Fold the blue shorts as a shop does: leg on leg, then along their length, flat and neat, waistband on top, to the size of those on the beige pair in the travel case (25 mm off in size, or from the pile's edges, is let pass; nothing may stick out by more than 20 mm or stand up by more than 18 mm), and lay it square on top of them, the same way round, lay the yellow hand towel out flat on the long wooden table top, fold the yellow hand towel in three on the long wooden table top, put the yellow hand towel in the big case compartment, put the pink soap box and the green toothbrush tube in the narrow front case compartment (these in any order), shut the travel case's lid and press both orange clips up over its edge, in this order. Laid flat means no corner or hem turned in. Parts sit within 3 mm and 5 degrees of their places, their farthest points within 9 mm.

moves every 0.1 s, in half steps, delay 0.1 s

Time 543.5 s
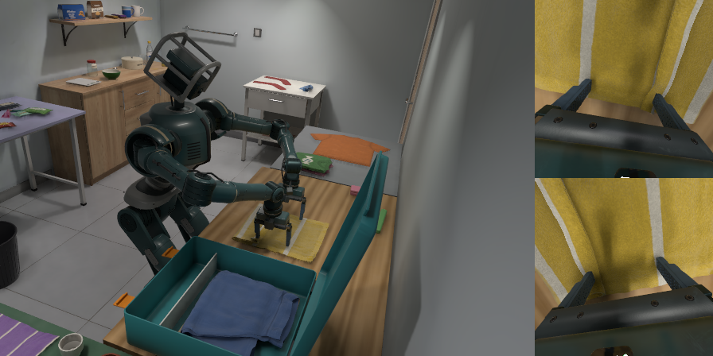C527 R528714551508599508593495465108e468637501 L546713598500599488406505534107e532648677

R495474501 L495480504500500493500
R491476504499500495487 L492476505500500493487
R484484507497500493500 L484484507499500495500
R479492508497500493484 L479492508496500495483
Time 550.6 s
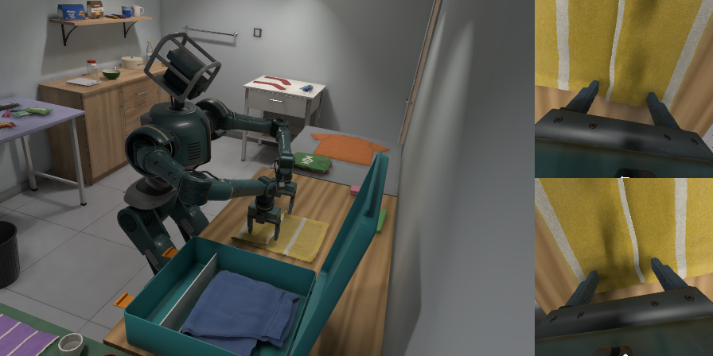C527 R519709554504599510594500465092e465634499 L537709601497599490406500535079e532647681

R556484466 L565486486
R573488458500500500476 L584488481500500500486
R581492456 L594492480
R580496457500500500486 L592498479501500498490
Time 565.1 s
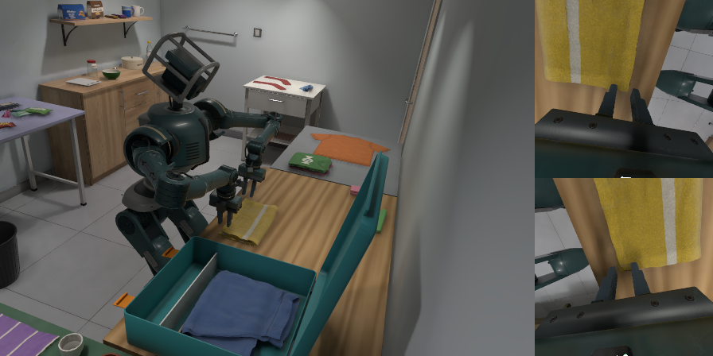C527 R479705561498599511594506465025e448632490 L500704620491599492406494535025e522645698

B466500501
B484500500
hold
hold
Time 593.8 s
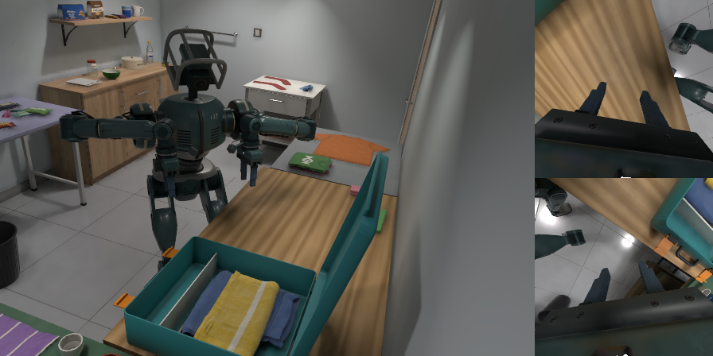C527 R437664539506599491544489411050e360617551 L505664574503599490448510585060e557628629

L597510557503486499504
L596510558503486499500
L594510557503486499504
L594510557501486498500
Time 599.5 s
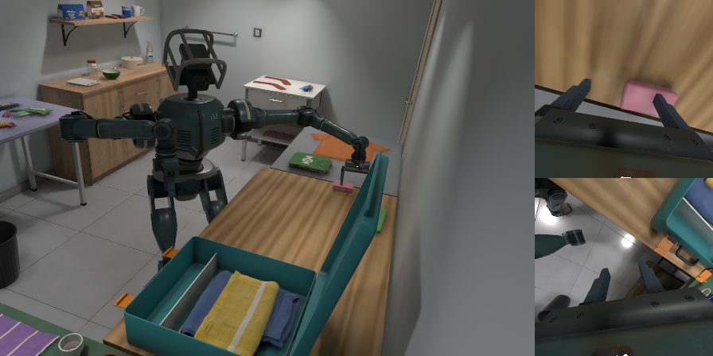C527 R437664539506599491544489411050e360617551 L627707667504600500404504526109e562637703

L484510507
L491510504
hold
hold
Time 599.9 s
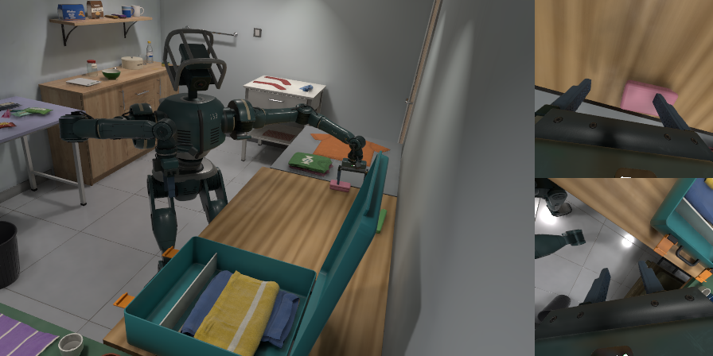C527 R437664539506599491544489411050e360617551 L624707668503600500404503526109e560636706

L502510501499500497500
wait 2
L502496501
L502484501
L503472499
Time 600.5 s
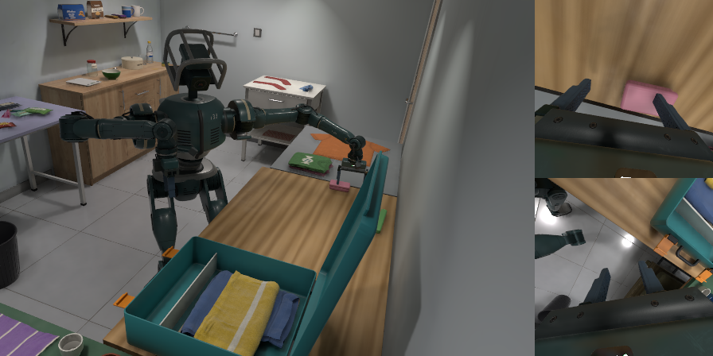C527 R437664539506599491544489411050e360617551 L624707668503600500404503526110e560636707

L501468498
L500480500
hold
L500500500
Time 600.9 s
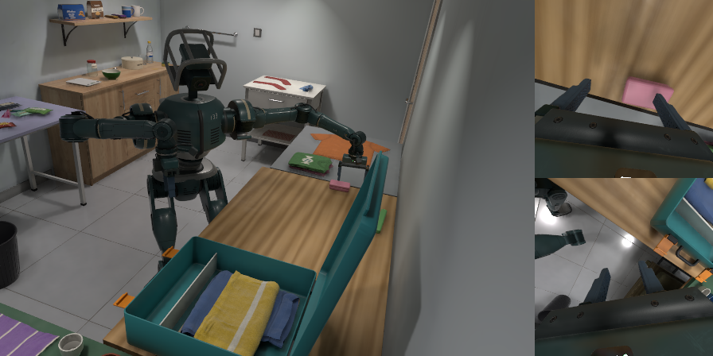C527 R437664539506599491544489411050e360617551 L624702668504600499404504526110e559635708

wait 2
L493500503
L486500508501500503500
L475500515501502503500
L470502519501502503500
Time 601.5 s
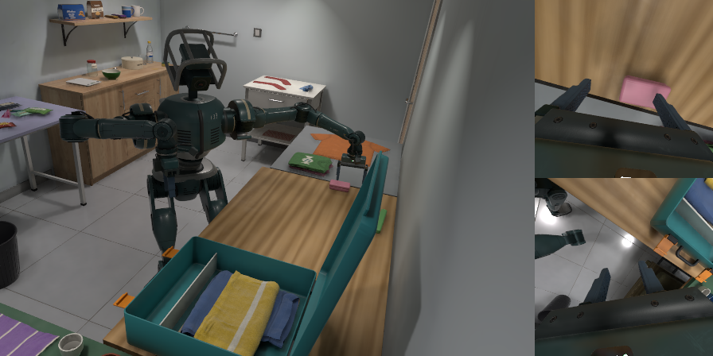C527 R437664539506599491544489411050e360617551 L622702669503600500404503526110e559634709

L466500521500502504500e482496529
L467500520501502505500e482500526
L472500516
L479500511501502503500
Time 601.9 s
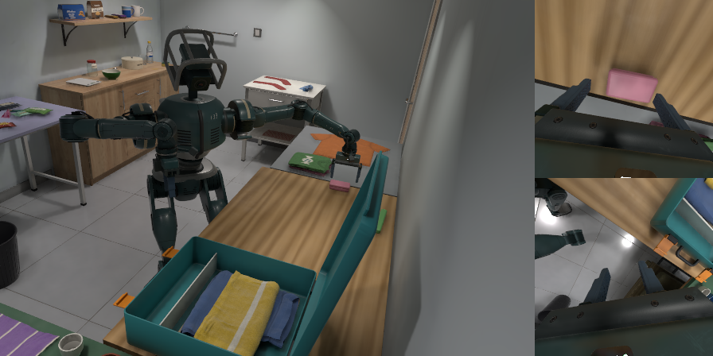C527 R437664539506599491544489411050e360617551 L616702673501600500404501528110e555633715

L489500507
hold
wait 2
L500502500
L499504502
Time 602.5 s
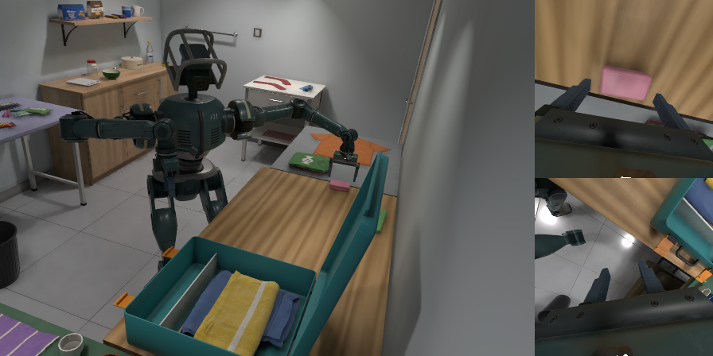C527 R437664539506599491544489411050e360617551 L614702674500600500404500529110e554633717

L496506502500498500500
L495510501
L495512501500498500500
L497512501500498500500
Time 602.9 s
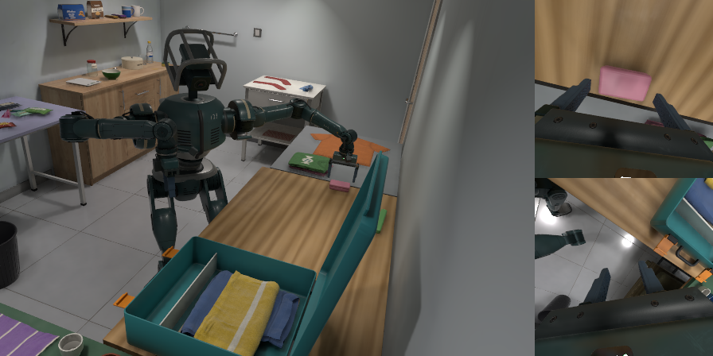C527 R437664539506599491544489411050e360617551 L613703674500600500404500528110e553633717

L500510500
L500510500
L500512500
L500512500
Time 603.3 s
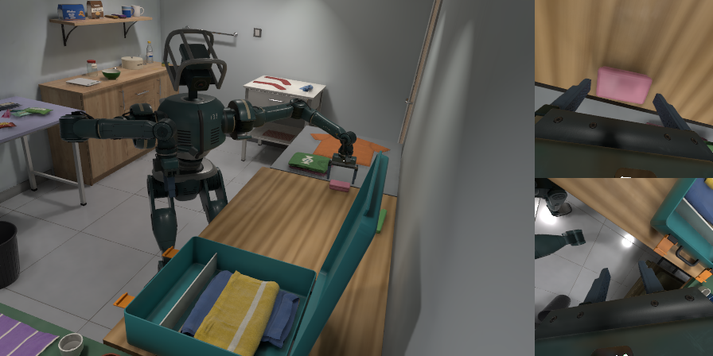C527 R437664539506599491544489411050e360617551 L613705674500600500404500527110e553633717

L500512500
L500512500
L500512500
L500512500
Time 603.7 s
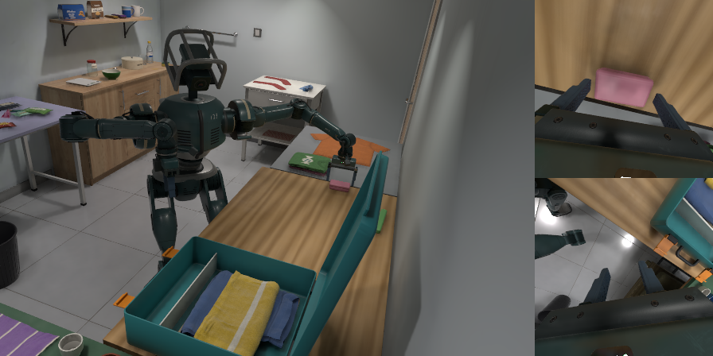C527 R437664539506599491544489411050e360617551 L613708674500600500404500527110e554633717

L500512500
L500512500
L500512500
L500512500
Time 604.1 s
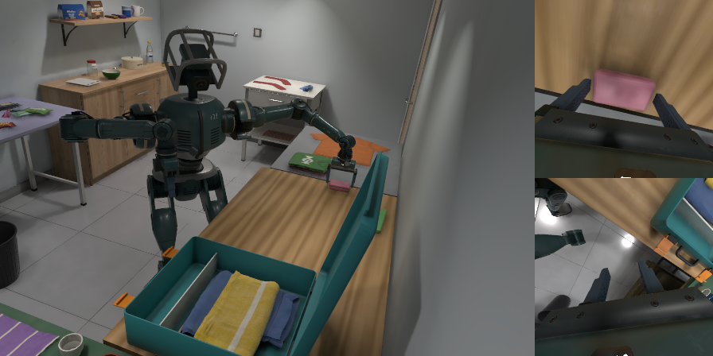C527 R437664539506599491544489411050e360617551 L613710674500600500404500527110e554633716

L500510500
L500508500
hold
hold
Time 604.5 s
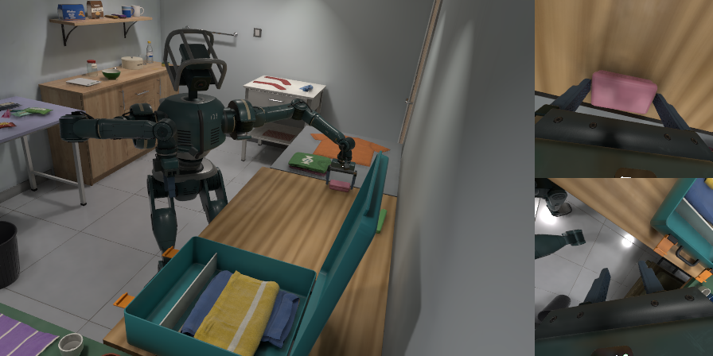C527 R437664539506599491544489411050e360617551 L613712674500600500404500527110e555633716

hold
hold
hold
L499498502
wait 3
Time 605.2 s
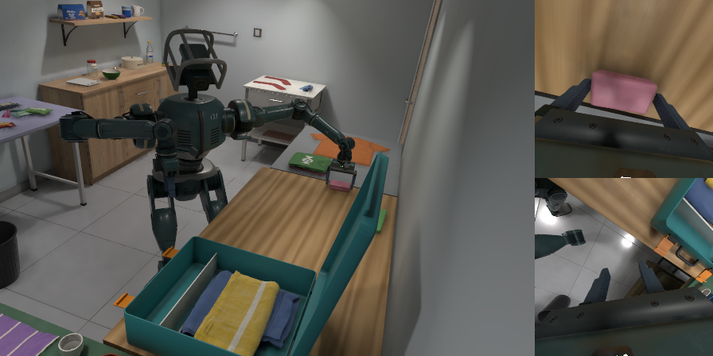C527 R437664539506599491544489411050e360617551 L612712675500600500404500527110e554633716

L498500499500500500496
hold
L500500500500500500496
L500500500500500500496
hold
